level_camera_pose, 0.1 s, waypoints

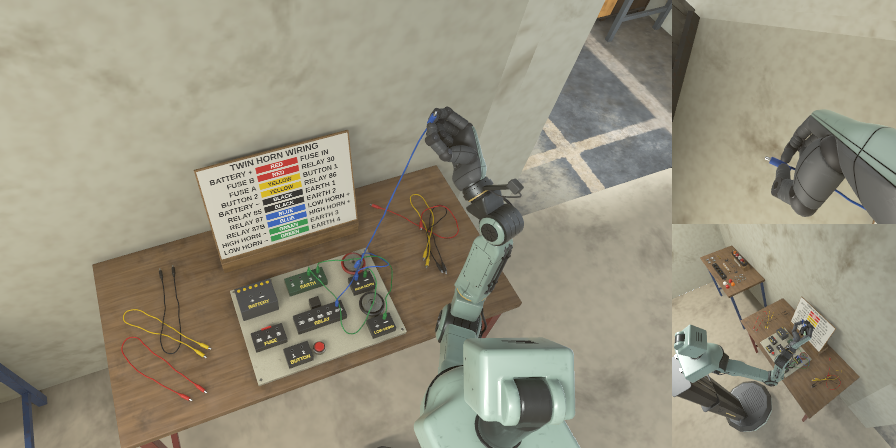R 207 794 788, -86 -47 21, 24 0 97, 0, tips 23 43 129, 25 65 131, 8 54 75, -14 52 68. Base. Camera 1574, 2 83 56, 100 -3 0
R552698447414453521524500597000t500500500i500500500m500500500r500500500 B500500500

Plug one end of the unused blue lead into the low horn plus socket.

R577701453416453527531500595001t500505498i501496498
